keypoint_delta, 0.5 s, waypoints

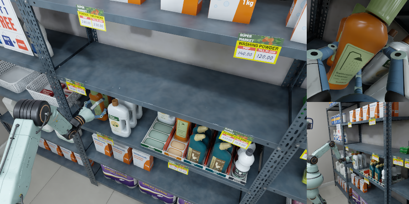R -320 917 956, 55 -2 83, 83 2 -55, 89, tips 0 -55 146, 42 29 146, -44 28 147. Base. Camera 1071, 0 69 72, 100 0 0

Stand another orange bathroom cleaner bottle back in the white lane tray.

R521490391511497492486498509t500532494i493479497m512478497 B500500500
